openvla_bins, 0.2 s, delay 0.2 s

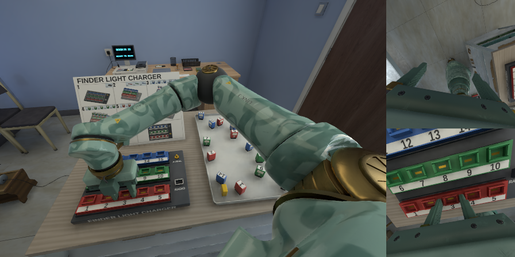R -201 191 431, 0 78 62, 99 -10 13, 41. L -474 272 43, 0 78 62, 44 -56 70, 110. Base. Head -44 39. Camera 471, 0 -78 -62

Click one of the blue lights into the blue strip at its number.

155 107 128 128 126 126 101 128 128 128 128 128 128 255 128 128 128 128 128
